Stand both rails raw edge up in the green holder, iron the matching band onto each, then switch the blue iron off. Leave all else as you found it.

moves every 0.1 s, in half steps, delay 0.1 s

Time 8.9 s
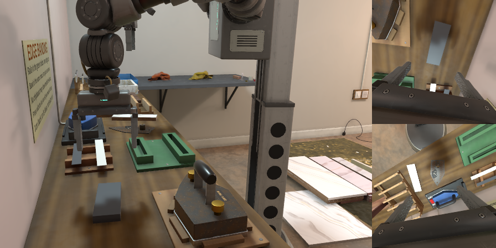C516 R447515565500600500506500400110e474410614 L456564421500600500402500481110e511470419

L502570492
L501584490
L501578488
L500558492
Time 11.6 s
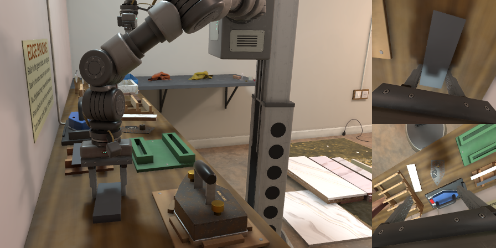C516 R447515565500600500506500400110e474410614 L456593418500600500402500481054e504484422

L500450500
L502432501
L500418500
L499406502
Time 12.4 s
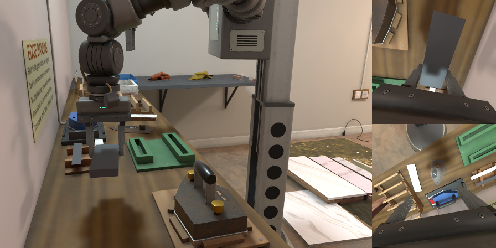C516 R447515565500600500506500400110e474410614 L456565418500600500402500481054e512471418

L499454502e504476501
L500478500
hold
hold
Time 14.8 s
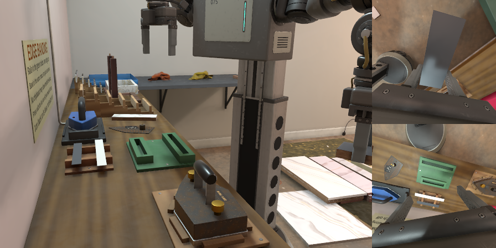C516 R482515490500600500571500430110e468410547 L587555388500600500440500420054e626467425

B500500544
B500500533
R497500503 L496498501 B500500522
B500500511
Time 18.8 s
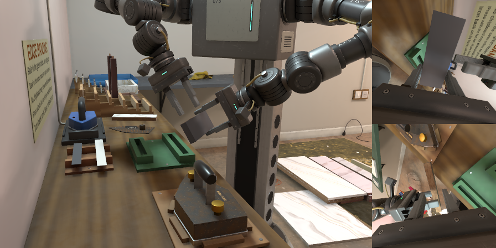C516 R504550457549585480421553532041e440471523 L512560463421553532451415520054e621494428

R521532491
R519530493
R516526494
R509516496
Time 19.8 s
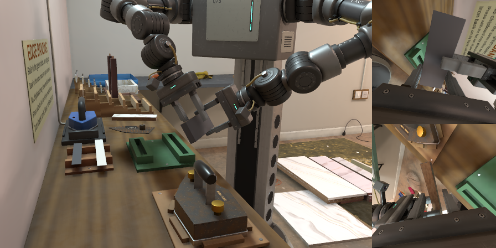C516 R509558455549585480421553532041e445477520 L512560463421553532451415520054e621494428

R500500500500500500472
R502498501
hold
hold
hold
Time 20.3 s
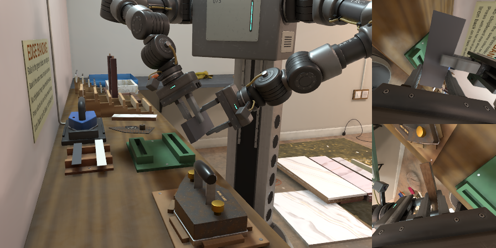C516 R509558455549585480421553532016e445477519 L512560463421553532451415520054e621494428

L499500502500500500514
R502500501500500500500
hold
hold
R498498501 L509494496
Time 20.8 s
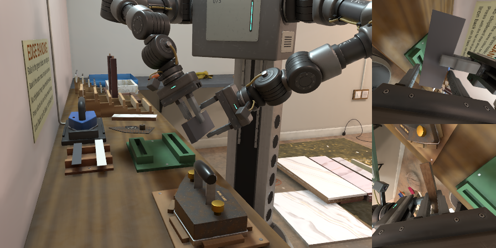C516 R509558455549585480421553532016e445477519 L512560463421553532451415520068e621494428

L526482489
L542468483499500498500
L552460484497500495500
R492502506501496504500 L539460494494500486500
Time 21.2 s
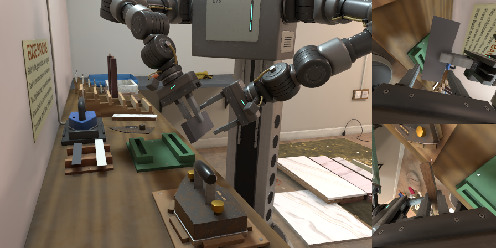C516 R509558455549585480421553532016e445477519 L517556461422554532450416520068e626491429

R474508518500490508500 L511470512491500474500
R450514531500480515500 L487474523486502467500
R426522548498472520500 L477476529486502463500e404428473
R411526556499466525500 L477476529484500462500
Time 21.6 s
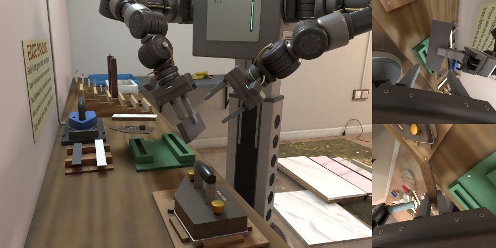C516 R503560459544588485415547524016e444476520 L520550463432568528437427526068e625481427

R410528562501462527500 L482476528484500462500
R408524561503460526500e486462513 L484474529486500463500
R410526562506460524500e493464509 L484474527486500463500
R408526559508460523500 L484474527486500463500
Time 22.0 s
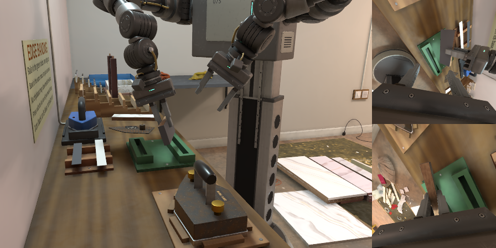C516 R487565469533594493406533503016e439469524 L516545468449584521423445532068e602465425

R408526559508460523500 L485476525485500465500
R418522554507464519500e492494508 L486480519489500474500
R436516544506470514500e484504512 L495490511494500486500
R461510528506482510500e492506506
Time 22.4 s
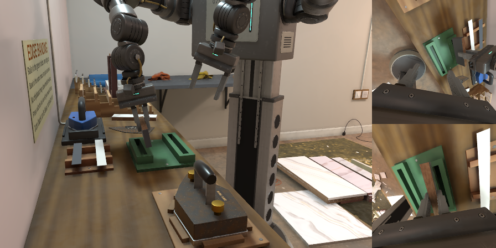C516 R468571482517598506405518476016e438465525 L513540473471595511412469536068e579450430

R485504510
R498500501501498502500
hold
hold
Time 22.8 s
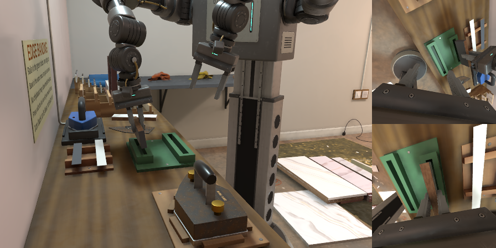C516 R464572485513599509406515471016e437466526 L514541473471595511412469536068e578449431

hold
hold
R502508499
R502518501e496524501 L500500500
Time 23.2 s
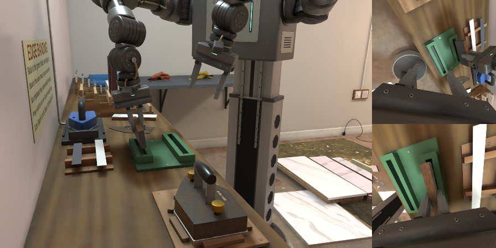C516 R464572485514599509405516471016e437466526 L513541473472595511412469536068e578449431

R501524502e496530501
R500520500e493530502
R497512495e501516498
R496504493498500501500
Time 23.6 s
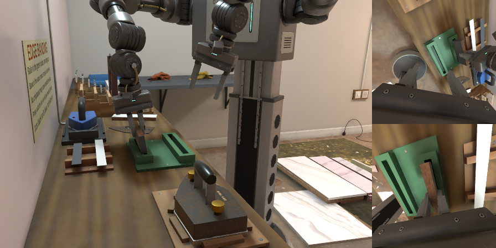C516 R464576485514599509405516471016e436471526 L513541473472595511412469536068e578449431

R500502494493500509500
R504504499487502515500
R504506501487502517500
R503506503490500514500
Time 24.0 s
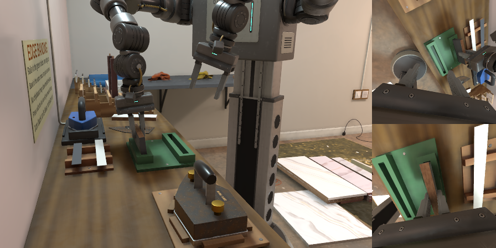C516 R465577484507600503405508471016e437471526 L513541473471595511412469536068e578449431

R501506502495500511500
R501508502
hold
hold
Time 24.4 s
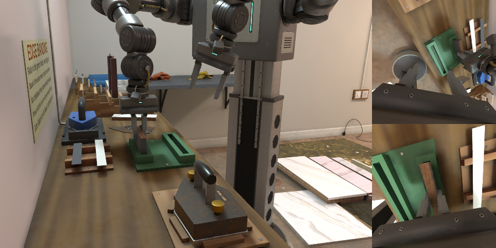C516 R465579484501600500404501471016e438471525 L513541473471595511412469536068e578449431

hold
hold
hold
R502510501
R501518502
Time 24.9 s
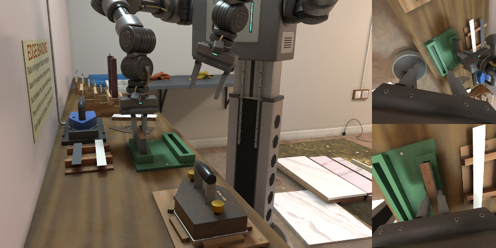C516 R465579484501600500404501471016e438471525 L513541473471595511412469536068e578449431

R501522502
R499516502
R499510502
hold
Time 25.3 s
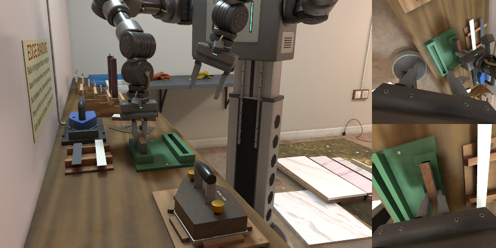C516 R465583484501600500404501471016e438474525 L513541473471595511412469536068e578449431

hold
R499500502500500500540
R499500502500500500540
R499500502500500500540
R500500500500500500540
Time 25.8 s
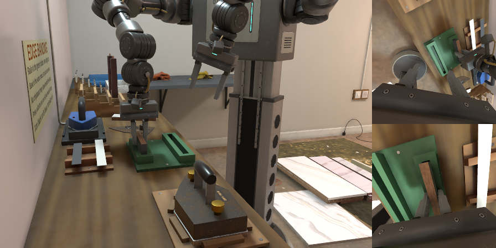C516 R465583485501600500404501471028e438475525 L513541473471595511412469536068e578449431

R500500500500500500540
hold
hold
hold
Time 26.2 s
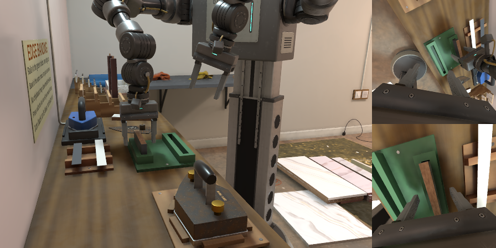C516 R465583485501600500404501471076e438475525 L513541473471595511412469536068e578449431

R502496501
R502476501
R499456504500502500500
R493452525500512500500
R485464552500524500500
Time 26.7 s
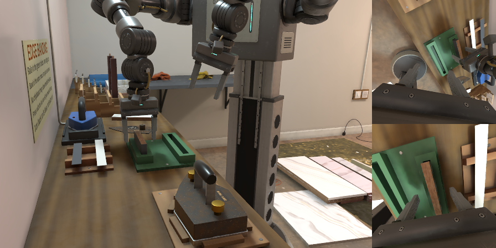C516 R465579485501600500404501471076e437471525 L513541473471595511412469536068e578449431

R479486583500538500500
R471502602500548500500e441498562
R470510614502552501500
R469510616502552501500
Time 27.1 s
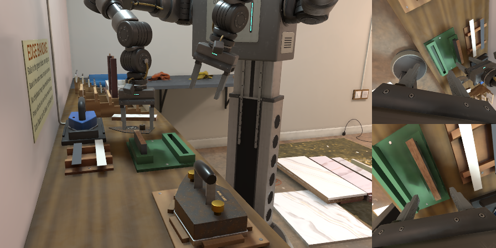C516 R461575499500600500400500494076e427468535 L513541473471595511412469536068e578449431

R471510618500554500500
R472510615500554500500e440524595
R471510617500554500500e444534603
R470512614502552501500
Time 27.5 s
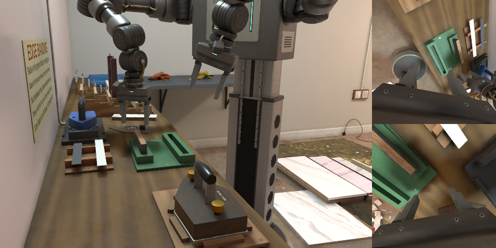C516 R455577522500600500405500531076e415471552 L513541473471595511412469536068e577449431

R470512614502552501500e455534614
R470510614502552501500e460536626
R469510616500554500500e470528635
R469512616500552500500e479522642
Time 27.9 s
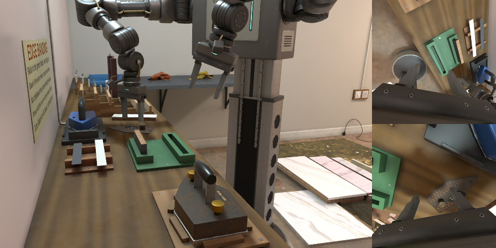C516 R449579545500600500422500563076e406478575 L513540473471595511412469536068e577449431

R469510616500554500500e489520655
R471512617500554500500e504520661
R472510615500552500500
R470510614502552501500
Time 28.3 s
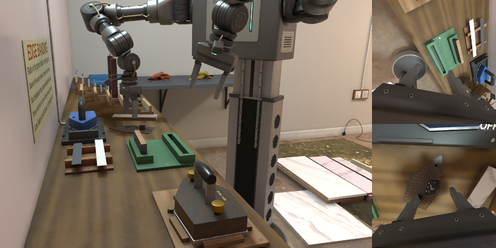C516 R443581568500600500451500587076e404483606 L513541473471595511412469536068e578449431

R470510612500552500500
R470510612500552500500
R475508595500544500500
R482506572502532501500
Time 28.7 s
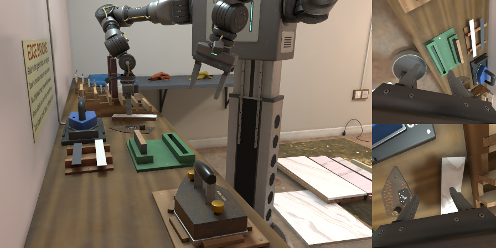C516 R438583591500600500485500599076e413482638 L513541473471595511412469536068e578449431

R491504539502518501500
hold
R498500499
hold
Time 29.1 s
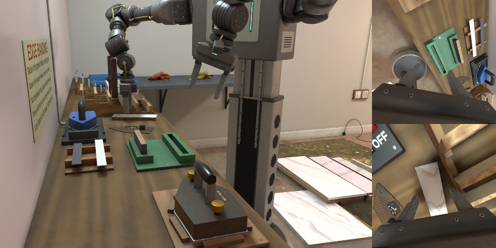C516 R435584601500600500501500600076e419480650 L513540473471595511412469536068e577449431

hold
hold
R501512498
R501524496
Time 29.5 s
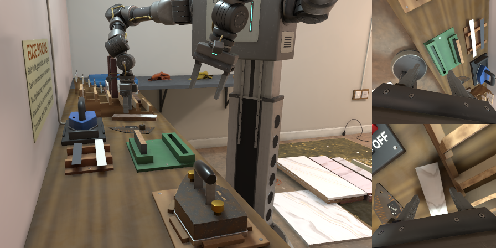C516 R435584601500600500501500600076e419480650 L513540473471595511412469536068e577449431

R501530496
R501530498
R500526500
R502522501
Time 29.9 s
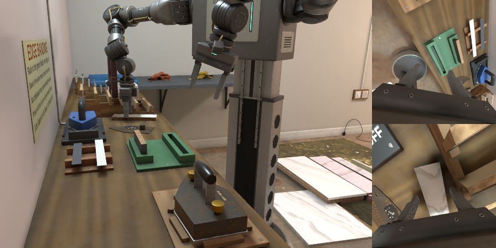C516 R435589600500600500500500600076e417482646 L513541473471595511412469536068e577449431

R500514500
hold
R500500500
hold
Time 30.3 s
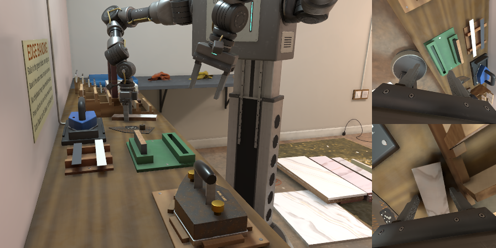C516 R435592600500600500500500600076e416483644 L513541473471595511412469536068e577449431

hold
R500500500500500500460 L500500500500500500474
R500500500500500500460
R500500500500500500460
R500500500500500500460
R500500500500500500490
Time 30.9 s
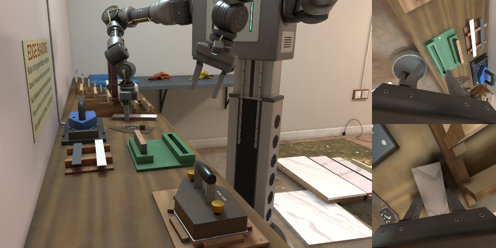C516 R435593600500600500500500600055e416483644 L513541473472595511412469536050e577449431

R500500500500500500490
R500488500500500500490 L496500505
R500468500 L490502514
R504448493499498498500 L478504525
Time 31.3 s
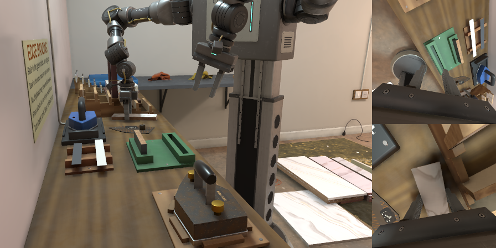C516 R435591600500600501500499600054e416483645 L513541474472595511412469536042e577449431

R509438482496492493500 L466506538e447498518
R519444455492484485500 L457508550e433498525
R532462424488474476500 L453510555e427500529
R543476400482466468500 L451512557e427506531
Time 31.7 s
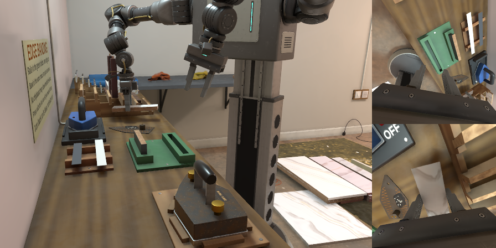C516 R437581596505600497495503600054e418480648 L507542480471595511412469536042e567449435

R548480389479462465500 L449512554e428508536
R549478387475462464500 L451512555e431508537
R549476387472462465500 L451508557e432508541
R548476389470464467500 L453510557e436508542
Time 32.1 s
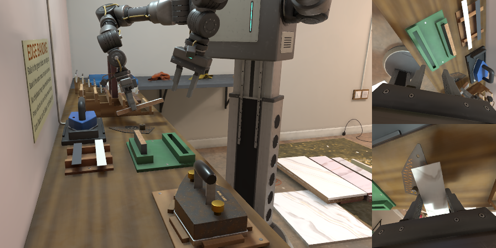C516 R447576573532594487471522593054e411481635 L496544493472595511412470536042e553450442

R548476389466466467500 L453510557e440510541
R548476389463468469500 L451510555e441512546
R546476390463470471500 L452510553e446512545
R546476388461470470500e489532430 L460508547e456508539
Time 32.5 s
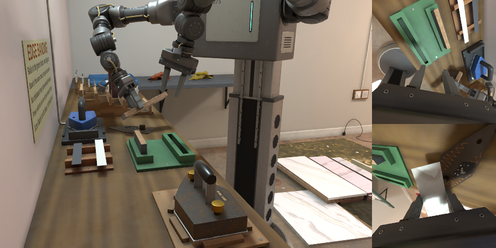C516 R455572554552583479459546579054e407483621 L487546503472595511412470536042e540452451

R546474388458472472500 L472506534502500501500e472506527
R546474390458474472500 L484504520
R544472390456478473500
R544474390454480472500
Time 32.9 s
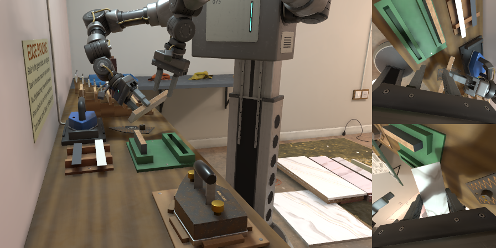C516 R464567532572563471457573554054e405489606 L481548510472595512412469536042e533454458

R544474390451482474500
R538476401457486477500
R531480419464490481500
R521486448475494487500
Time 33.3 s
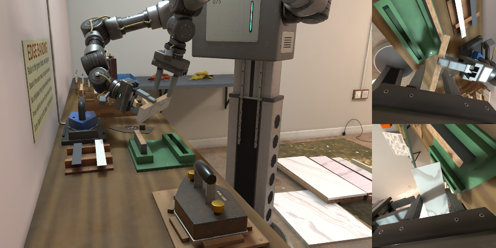C516 R473561508586537466468593520054e407499591 L481548510472595512412469536042e533454458

R509492476
hold
hold
hold
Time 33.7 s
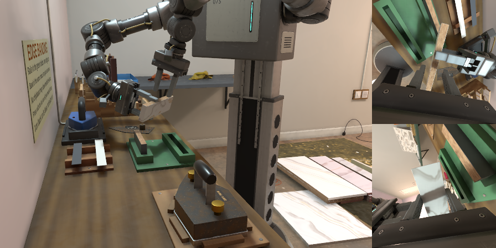C516 R475560504588531464471595511054e408503586 L481548511472595512412469536042e533454458

hold
L496514501498500499500
L489528501
L486536504498498499500
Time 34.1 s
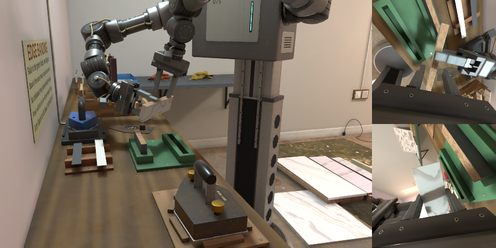C516 R475560504588531464471595511054e408503586 L480549511472595511412470536042e532454458

L487534503
L491534504
L493528502
L497518503
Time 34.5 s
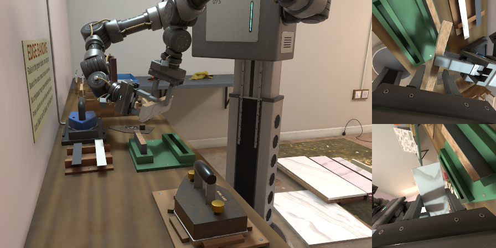C516 R475560504588531464471595511054e408503586 L478556511472595511411470535042e529460460

hold
L500500500
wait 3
L500500500500500500460
L500500500500500500460
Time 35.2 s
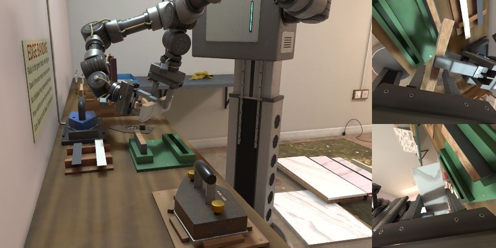C516 R475560504588531464471595511054e408503586 L477558511472595511411470535042e529462460

L500500500500500500460
L500500500500500500473
hold
hold
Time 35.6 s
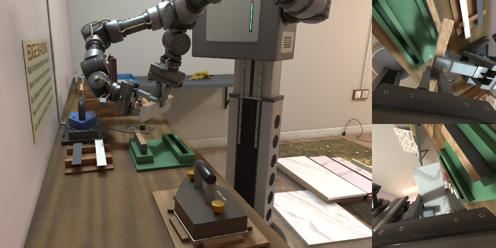C516 R475560504588531464471595511054e408503586 L477558511472595511411470535017e529462460

hold
hold
R502500501500500500514
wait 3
L502498501
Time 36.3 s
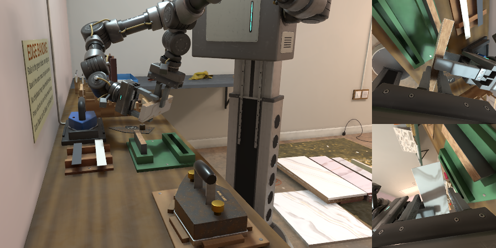C516 R475560504588531464472595511068e408503586 L477558511472595511411470535017e529462460

hold
R488496505
R467488514
R448484521501500504500
R439484524505500512500
R443490524510500524500e485442515 L503502497500496500500
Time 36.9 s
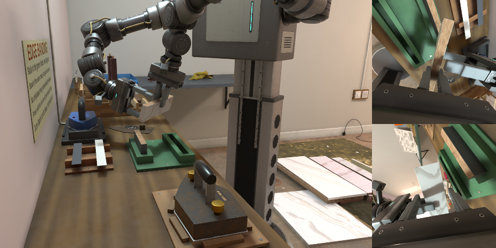C516 R470558506588531464471595512068e407500589 L477558511472595511411470535017e529462460

R460502518514500537500e487434501 L512508489501488496500
R471510513519500549500 L523516477502476494500
R478516512522500554500 L536526467503464490500
R476516512524500557500 L544532461503456488500
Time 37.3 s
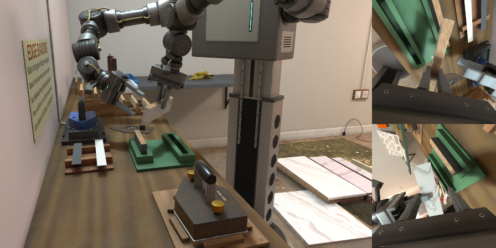C516 R460558510578553468450585520068e405488590 L479559509473596509408472528017e529463459

R475516514524500557500 L548536455504450487500
R473512513524500557500 L547536453503448488500e519522476
R473512513524498557500 L546536455503448488500e519520478
R473510513523498558500 L540530461503456490500
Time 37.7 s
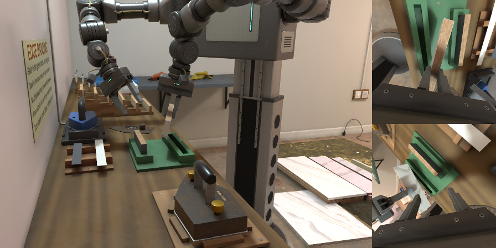C516 R455561513551583479423556532068e405477583 L488567501479598503402479496017e533468455

R473508513523500558500e526446410 L531522471500468494500
R473506513522500554500e533454405 L519512483499480496500
R476504512520500547500e539462407
R483504510515500535500
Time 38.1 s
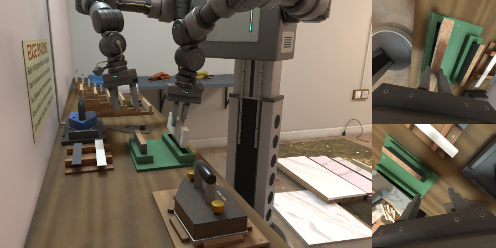C516 R450563515516599493409517537068e409467566 L494571495483599500405484472017e535471452

hold
R499500502503500505500
hold
hold
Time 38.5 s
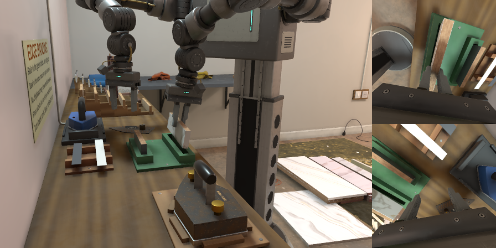C516 R447563516500600500407500538068e413464557 L495572494484599500406485471017e535472452

L500500500
R502500501
R502502501
R504502501
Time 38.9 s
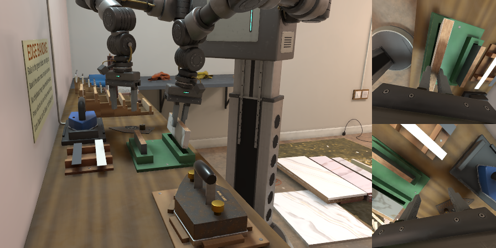C516 R448563516500600500407500538068e413464557 L494572495484599500405485471017e535472452

hold
hold
hold
L501510498
